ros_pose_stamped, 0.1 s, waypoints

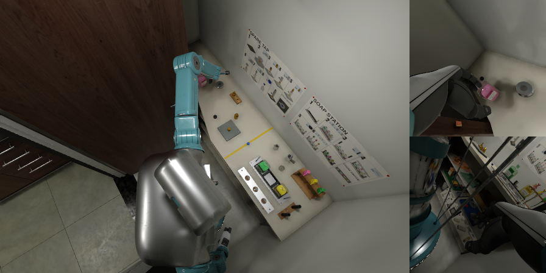R 172 -161 796, 2 3 -100, 55 84 4, 44, tips 15 18 124, 24 76 125, 6 76 125. L 140 765 1024, -2 2 -100, 36 -93 -2, 50, tips 15 -14 124, 23 -79 126, 6 -79 126. Base. Camera 95 -45 2169, 0 34 -94, 100 -6 -2
right_pose: {position: {x: 0.1721, y: -0.1614, z: 0.7959}, orientation: {x: 0.285, y: 0.958, z: 0.017, w: 0.005}}
right_gripper: {position: 0.0438}
right_thumb: {thumb_x: 0.0151, thumb_y: 0.0175, thumb_z: 0.1244}
right_index: {index_x: 0.0237, index_y: 0.0764, index_z: 0.1254}
right_middle: {middle_x: 0.0061, middle_y: 0.0763, middle_z: 0.1254}
left_pose: {position: {x: 0.1404, y: 0.7654, z: 1.0236}, orientation: {x: -0.983, y: -0.182, z: 0.008, w: 0.009}}
left_gripper: {position: 0.0498}
left_thumb: {thumb_x: 0.0152, thumb_y: -0.0143, thumb_z: 0.1245}
left_index: {index_x: 0.0234, index_y: -0.0790, index_z: 0.1258}
left_middle: {middle_x: 0.0065, middle_y: -0.0792, middle_z: 0.1257}
base: {forward: 0.0000, left: 0.0000, turn_left: 0.000}

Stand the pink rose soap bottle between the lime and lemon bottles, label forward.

right_pose: {position: {x: 0.1724, y: -0.1619, z: 0.7962}, orientation: {x: 0.288, y: 0.957, z: 0.016, w: 0.005}}
right_gripper: {position: 0.0442}
right_thumb: {thumb_x: 0.0153, thumb_y: 0.0172, thumb_z: 0.1245}
right_index: {index_x: 0.0238, index_y: 0.0761, index_z: 0.1255}
right_middle: {middle_x: 0.0060, middle_y: 0.0764, middle_z: 0.1254}
left_pose: {position: {x: 0.1008, y: 0.8281, z: 1.0153}, orientation: {x: -0.944, y: -0.330, z: 0.006, w: 0.016}}
left_gripper: {position: 0.0500}
left_thumb: {thumb_x: 0.0151, thumb_y: -0.0149, thumb_z: 0.1245}
left_index: {index_x: 0.0236, index_y: -0.0782, index_z: 0.1258}
left_middle: {middle_x: 0.0065, middle_y: -0.0793, middle_z: 0.1256}
base: {forward: -0.0001, left: 0.0004, turn_left: 0.000}
